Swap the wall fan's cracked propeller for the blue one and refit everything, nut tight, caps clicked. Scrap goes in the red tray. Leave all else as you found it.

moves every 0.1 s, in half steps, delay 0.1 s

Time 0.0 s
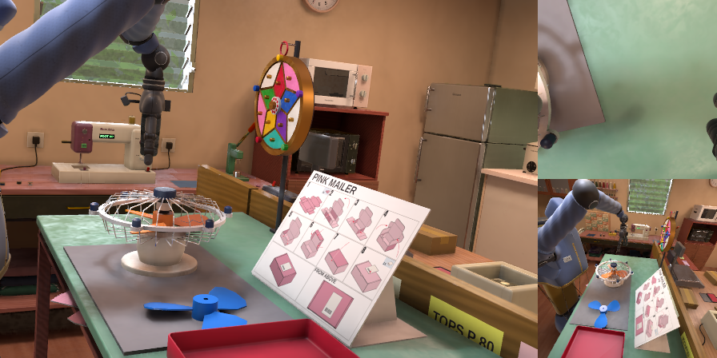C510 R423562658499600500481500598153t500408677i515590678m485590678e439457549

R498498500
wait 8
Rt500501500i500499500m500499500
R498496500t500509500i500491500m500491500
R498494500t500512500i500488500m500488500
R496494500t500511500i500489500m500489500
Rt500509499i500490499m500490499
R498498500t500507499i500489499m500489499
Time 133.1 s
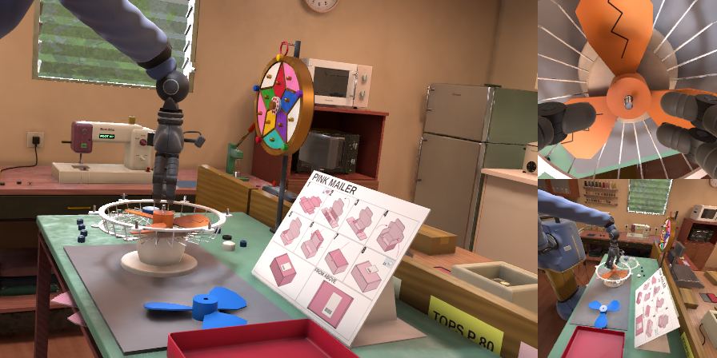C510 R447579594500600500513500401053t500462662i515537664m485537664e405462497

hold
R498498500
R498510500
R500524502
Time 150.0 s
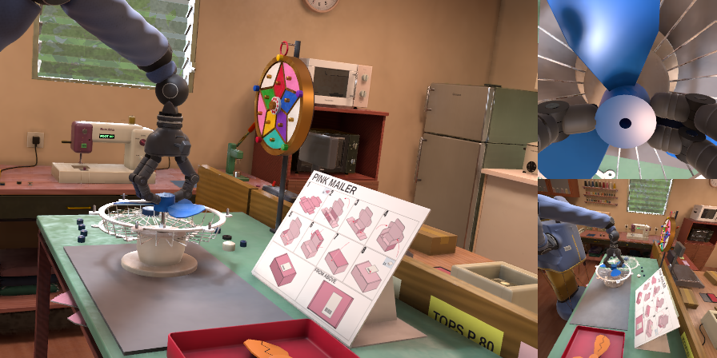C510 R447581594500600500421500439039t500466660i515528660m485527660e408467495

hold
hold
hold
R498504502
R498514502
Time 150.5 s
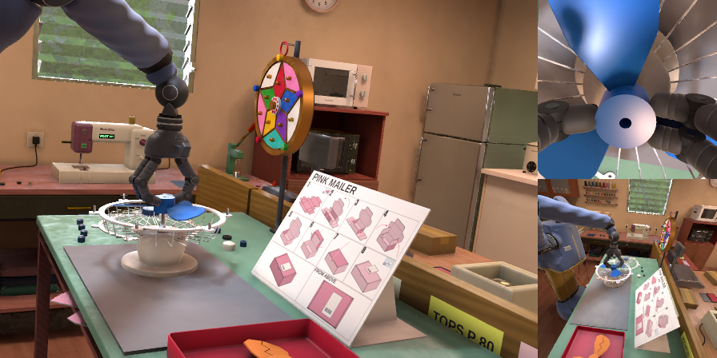C510 R447582594500600500421500439039t500466660i515528660m485527660e409467495

R498526502
R498530502e512516501
R498526502e510514501
R498520502e510514499
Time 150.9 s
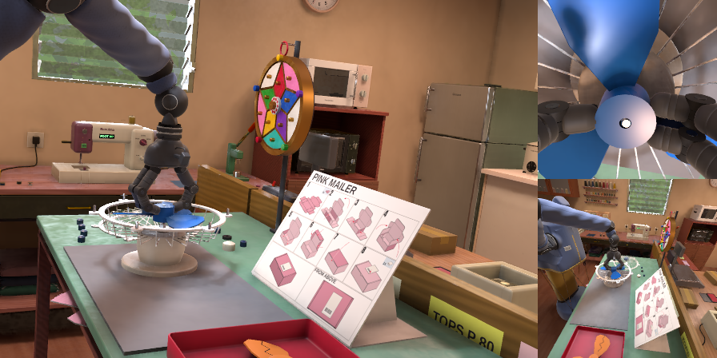C510 R447589594500600500421500439039t500466660i515528660m485527660e411470495

R498512502e510512497
R498510502e508510499
hold
hold
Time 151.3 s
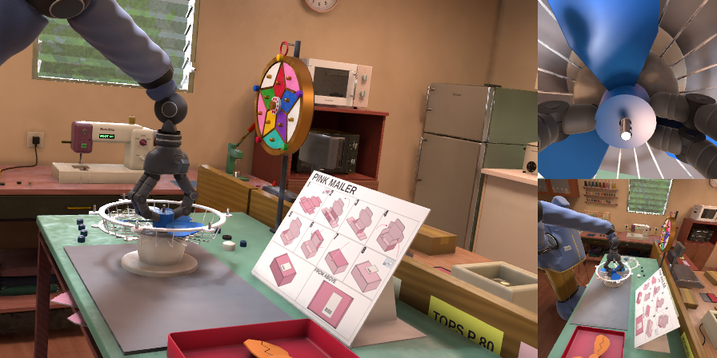C510 R447592594500600500421500439039t500466660i515528660m485527660e412472495

hold
R496498502t500504498i500496498m500496498
Rt500501500i500499500m500499500
Rt500499501i500501500m500501500
Rt500498504i500502500m500503500
R498498502t500498505i500503500m500504500
Rt500497507i500504500m500504500
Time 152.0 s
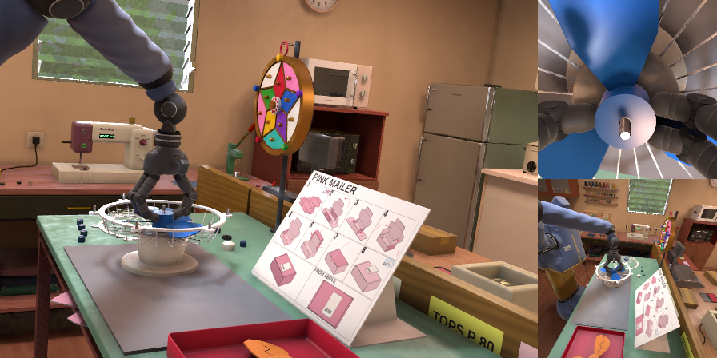C510 R447591594500600500421500439042t500464661i515529660m485528660e412472495

Rt500498504
Rt500500498i500506503m500506503
Rt500501495
hold
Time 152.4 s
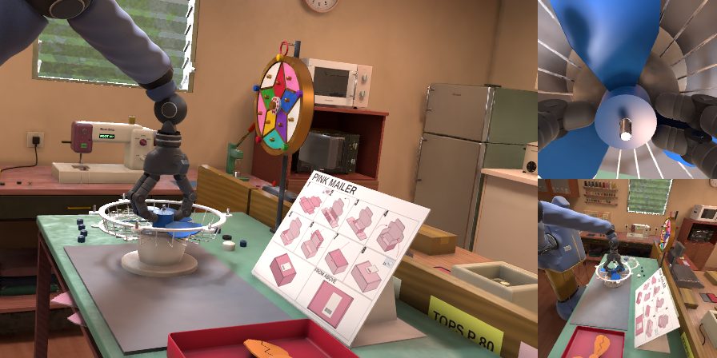C510 R447592594500600500421500439050t500462665i515534662m485534662e412472495

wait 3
R498496502
Rm500502501
R498496502
R498496502t500499500m500501500
Rm500500499
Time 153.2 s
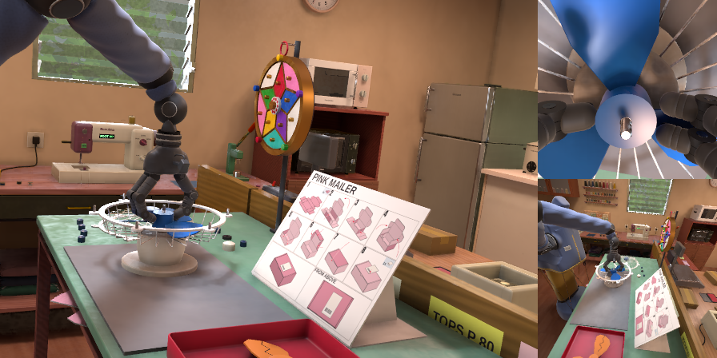C510 R447591594500600500421500439052t500463662i515536663m485537664e412472495

Rm500499500
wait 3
R498484502
R498466502
R496440502
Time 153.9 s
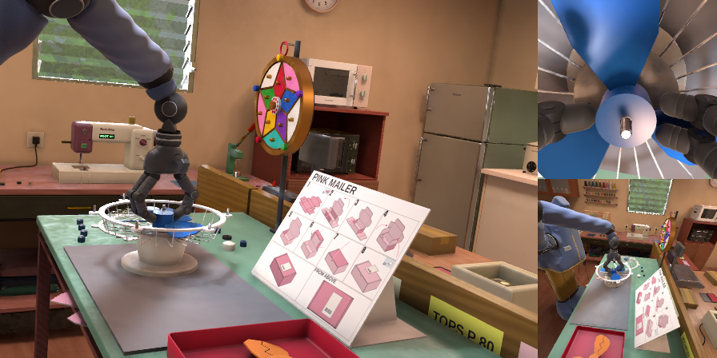C510 R447589594500600500421500439052t500462662i515536663m485536663e411470495

R496418502e470464496
R499402508e465456505
R505404518500498500500t500504497i500496497m500496497e468458520
R518432550500496500500t500512497i500488497m500489497e490470551
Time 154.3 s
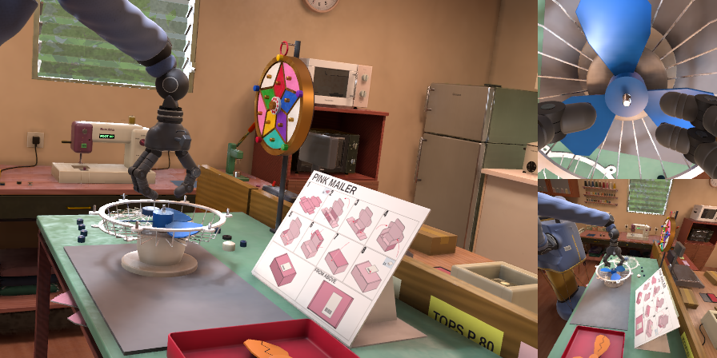C510 R447572595500600500421500439052t500462662i515536663m485536663e404461496

R534464581500494500500t500508498i500493498m500494498e512486585
R541494599498492500500t500501500i500499499m500500499e524500604
R543508601498490500500t500495499i500496499m500496499e526510604
R539512597500490500500t500504499m500495499e526516602
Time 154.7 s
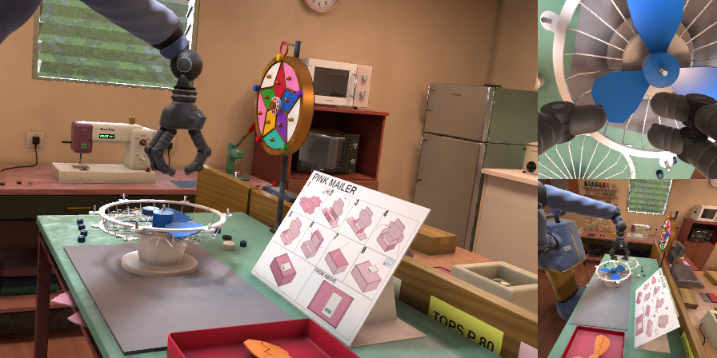C510 R453566609500600500423500436037t500470659i515529661m485530661e406459511

R539516595502490498500t500509498i500496499m500495499e525520600
R539518597502492498500t500505500i500498500m500497500
R539518599500492498500t500501499i500497499m500497499
R539518599500490498500t500504498i500494498m500494498
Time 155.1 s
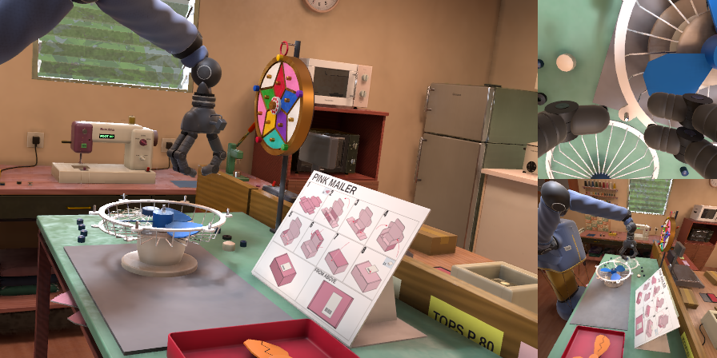C510 R464569632499600500428499430029t500474658i515525660m485525660e411464539

R539518599502490498500t500499500i500499500m500499500
R539520597502492498500t500504499i500497499m500497499
R541524595500492498500t500498501i500503501m500503501
R537536593500492498500t500499501
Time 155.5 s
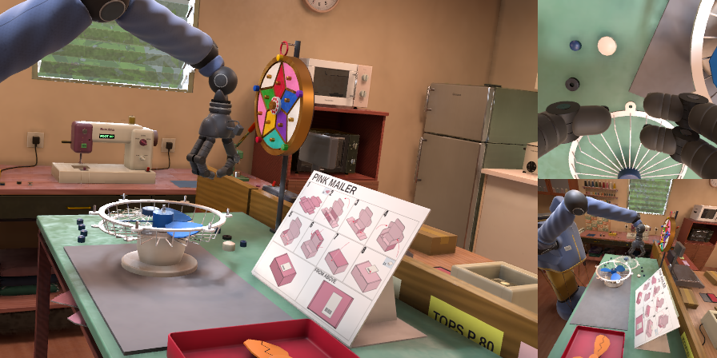C510 R472573650499600500433499426025t500475657i515522659m485522659e412469557

R536550587502492496500
R531568572502492496500t500499501i500501501
R526580558
R517592543500496498500
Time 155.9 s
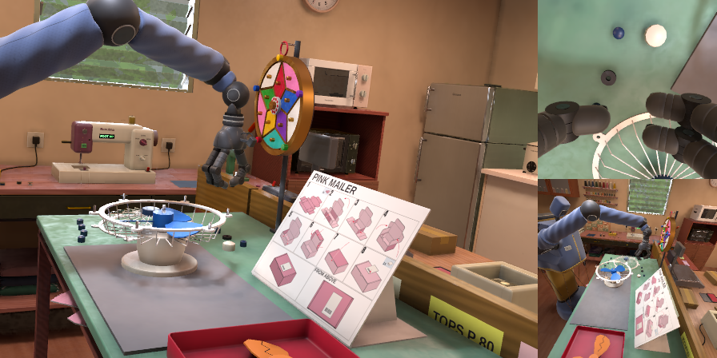C510 R480584668499600500437499422028t500474658i515524660m485524660e413480578

R510600527
R503598512
R500588502
R498564500502500498500
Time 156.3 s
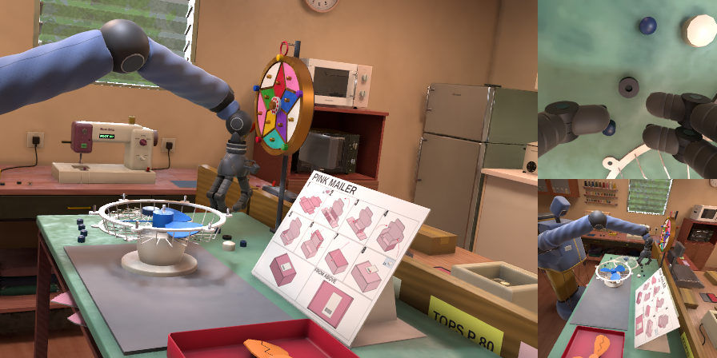C510 R483604675499600499439499421028t500474659i515524660m485524660e417493586

R498538500e512524501
R498514500
hold
hold
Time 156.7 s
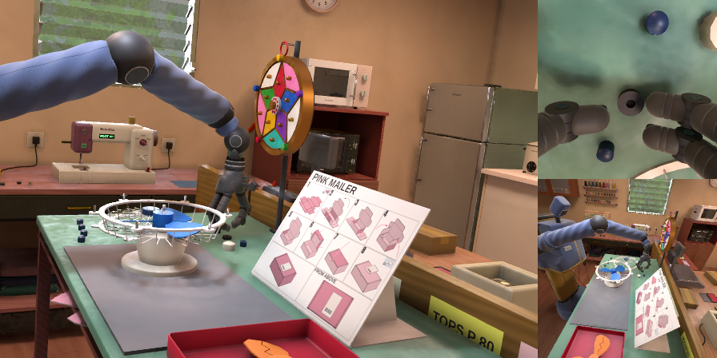C510 R483614675500600500439500421028t500474659i515524660m485524660e420498585

R498498500
hold
hold
R498506500
R498516498
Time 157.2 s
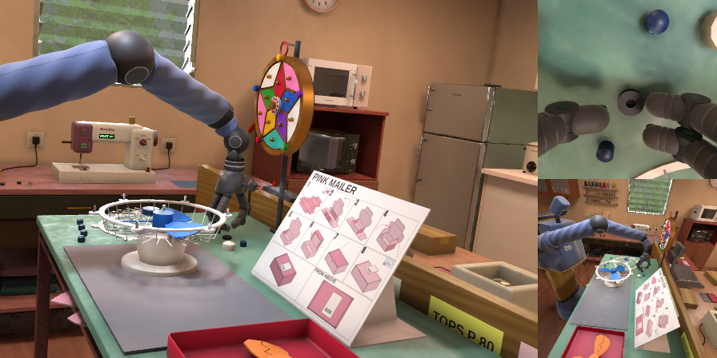C510 R483614675500600500439500421028t500474659i515524660m485524660e420498585

R498528498
R498530500
R496524502
R496514502
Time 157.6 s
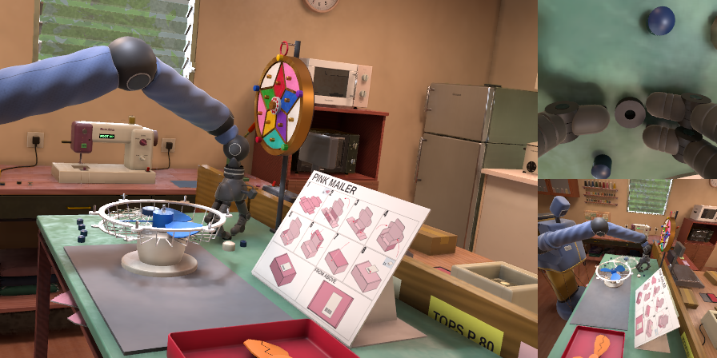C510 R483621675500600500439500421028t500474659i515524660m485524660e422502585

R498506500
hold
Rt500505500i500496500m500496500
Rt500506500i500495500
Rm500495500
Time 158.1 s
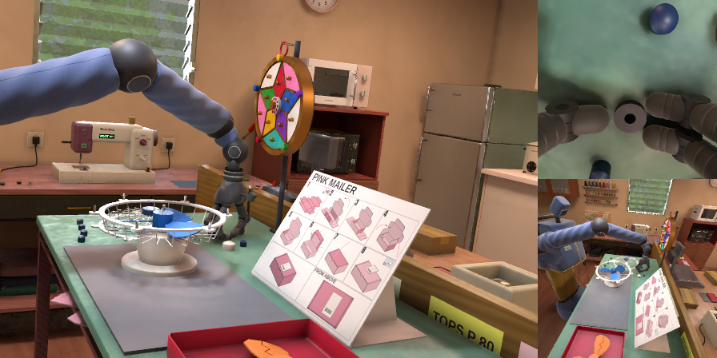C510 R483622674500600500439500421025t500476658i515523660m485523660e422502585

Rt500503500i500495500m500495500
Rt500502500i500495500
Rt500497500m500501500
Rt500499500i500500499m500499500
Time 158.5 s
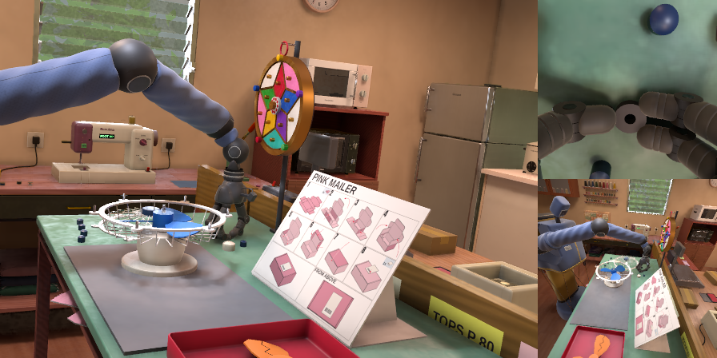C510 R483622674500600500439500421017t500479659i515518660m485519660e422502585

Rt500501499i500499499m500498499
hold
Rt500503499
hold
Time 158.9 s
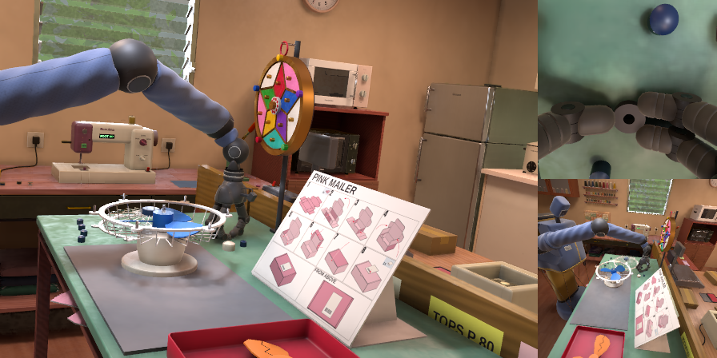C510 R483622674500600500439500421017t500478658i515518660m485519660e422502585

hold
R498484502
R498466502
R496438500
R494414496
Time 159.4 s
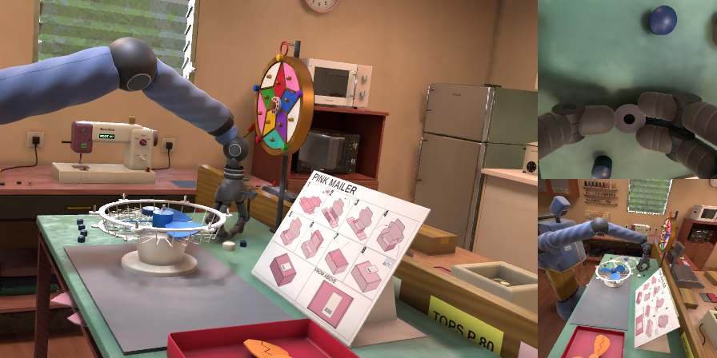C510 R483619675500600500439500421017t500479658i515518660m485519660e421501585

R493398487
R488394479
R481398460
R474408444
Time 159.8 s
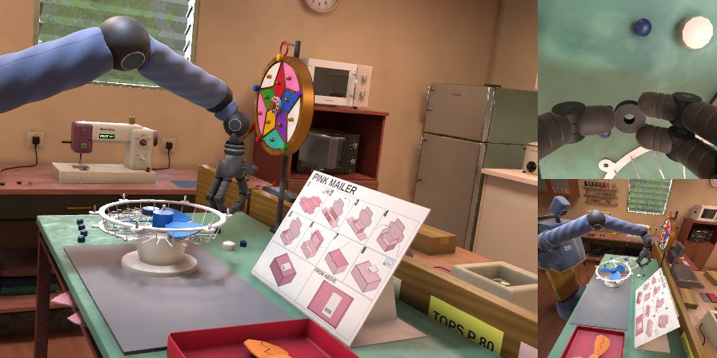C510 R481599672500600500439501421017t500479658i515518660m485519660e417489581

R467424427
R462440417
R459456409e493452405
R457466403
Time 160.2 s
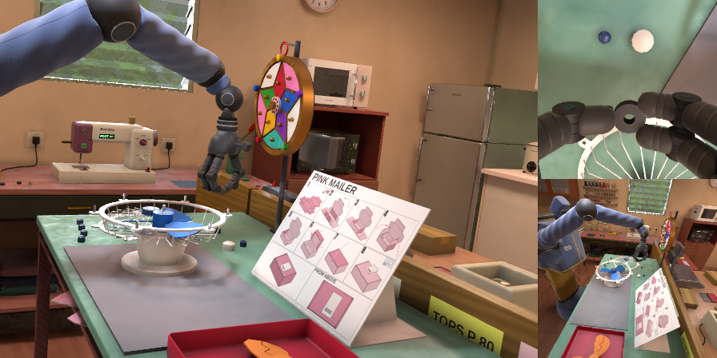C510 R475583658501600501439501421017t500479658i515518660m485519660e415475564

R455472400
R455474400
R455476402
R455478402
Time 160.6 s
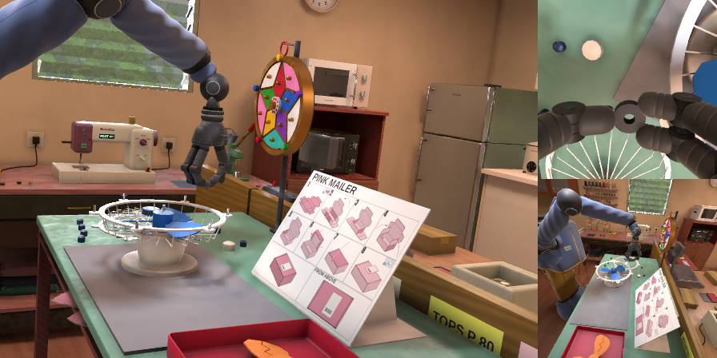C510 R465576634501600501439501421017t500479658i515518660m485519660e412465534

R455478402
R453478400e477478404
R453482400
R453492402
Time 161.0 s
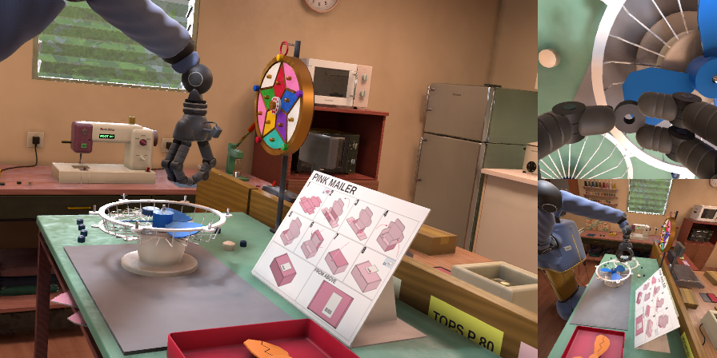C510 R457572616501600501439501421017t500479658i515518660m485519660e408461517

R459512411
R467528425
R479534454
R489530483e507512488
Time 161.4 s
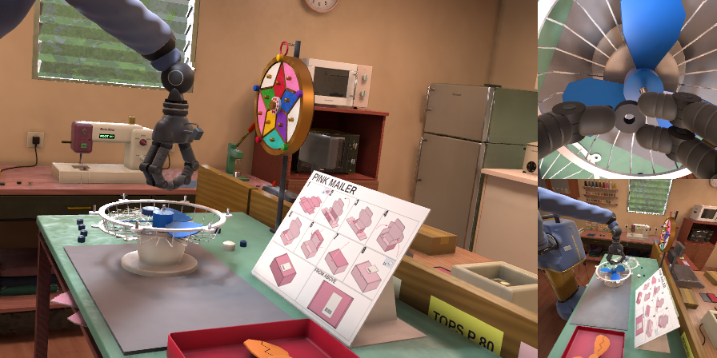C510 R448574597500600501439501421017t500479658i515518660m485519660e405461498

R496516500
hold
hold
R498498500
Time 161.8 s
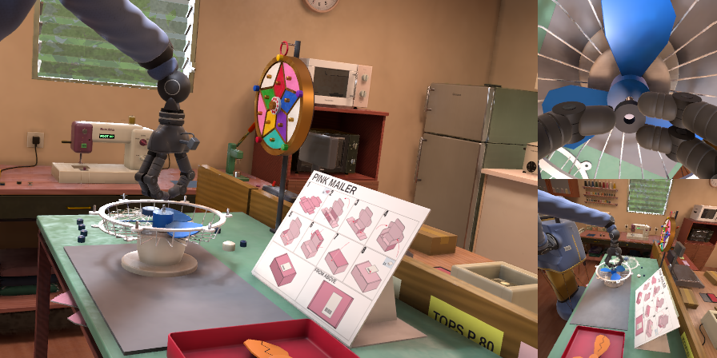C510 R447579595500600500439500421017t500479658i515518660m485519660e405463496

hold
R498498502
R498502502
R498512502
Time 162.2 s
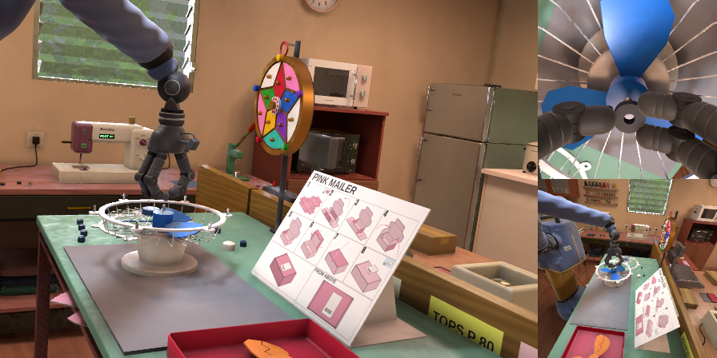C510 R448579594500600500439500421017t500479658i515518660m485519660e405463496

R498520502
R498522502
R498520502
R496518500
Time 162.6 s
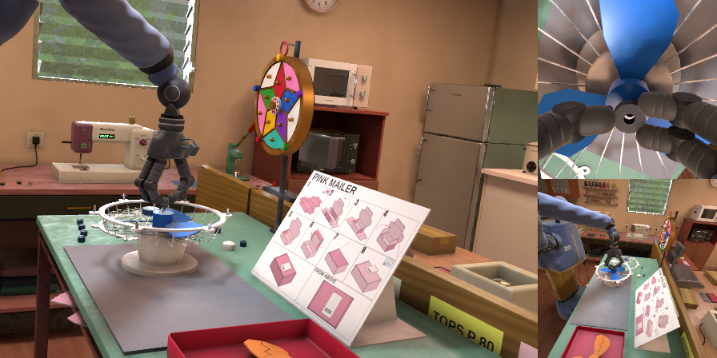C510 R448583594500600500439500421017t500479658i515518660m485519660e407465496

R496514500
R498512502
R498508502
R498504502
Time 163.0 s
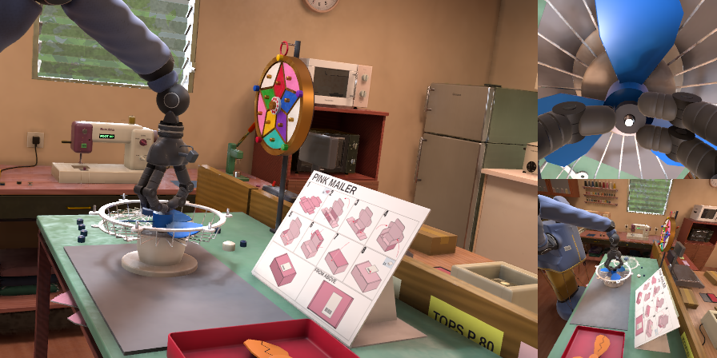C510 R448586594500600500439500421017t500479658i515518660m485519660e409467496

hold
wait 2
Rt500501500
Rt500500499i500499500m500499500
Rt500498500i500502500m500502500
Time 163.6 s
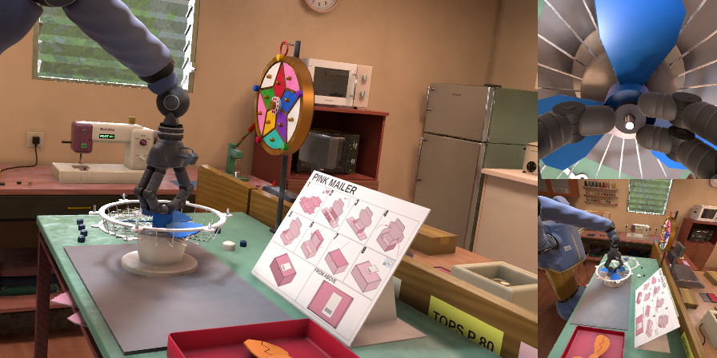C510 R448587594500600500439500421017t500479658i515518660m485519660e409467496

Rt500497500i500503500m500503500
Rt500496500i500505500m500505500
Rt500496500i500506500m500505500
hold
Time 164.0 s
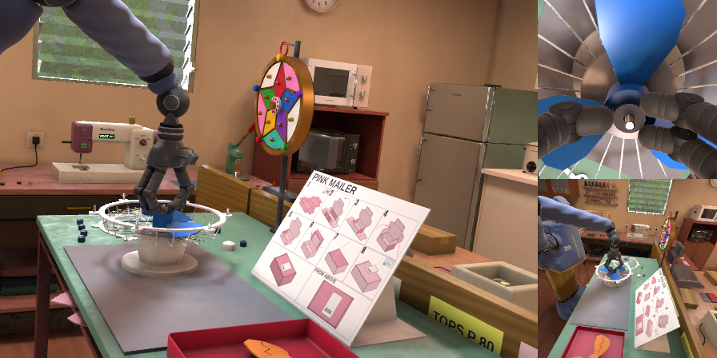C510 R448587594500600500439500421022t500476658i515520660m485521660e409467496

hold
hold
hold
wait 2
R498484502t500497500i500504500m500504500
